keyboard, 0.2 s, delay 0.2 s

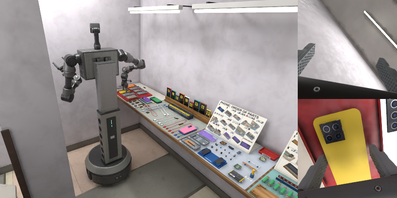R -302 910 2355, 0 100 0, 56 0 -83, 75. L -916 419 1915, -49 -83 -26, 87 -50 -4, 110. Base. Camera 1790, 1 40 92, 100 -2 0

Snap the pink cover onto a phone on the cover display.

R> a1 r1 w1
